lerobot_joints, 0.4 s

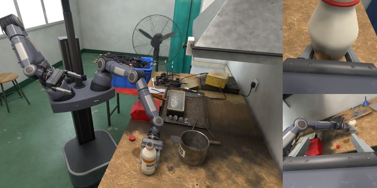R joints 6 -9 -3 140 86 47 64, 374 -103 1147, 60 77 -23, 70 -64 -31, 110. L joints 10 82 0 42 62 36 70, 780 120 817, 60 -62 -50, -72 -70 0, 70. Torso joints 538. Camera 1280 -247 1592, -73 46 -51, 52 85 2
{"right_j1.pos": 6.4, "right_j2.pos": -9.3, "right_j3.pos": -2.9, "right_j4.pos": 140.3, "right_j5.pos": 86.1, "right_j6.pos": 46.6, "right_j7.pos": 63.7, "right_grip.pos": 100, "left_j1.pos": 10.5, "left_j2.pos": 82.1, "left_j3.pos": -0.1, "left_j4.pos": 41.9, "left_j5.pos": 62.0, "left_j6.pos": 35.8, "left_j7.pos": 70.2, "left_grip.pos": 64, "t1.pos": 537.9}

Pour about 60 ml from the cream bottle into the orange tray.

{"right_j1.pos": 6.4, "right_j2.pos": -9.3, "right_j3.pos": -3.0, "right_j4.pos": 140.3, "right_j5.pos": 86.1, "right_j6.pos": 46.6, "right_j7.pos": 63.7, "right_grip.pos": 100, "left_j1.pos": 9.9, "left_j2.pos": 71.4, "left_j3.pos": 0.1, "left_j4.pos": 52.5, "left_j5.pos": 61.6, "left_j6.pos": 35.3, "left_j7.pos": 71.0, "left_grip.pos": 55, "t1.pos": 538.0}
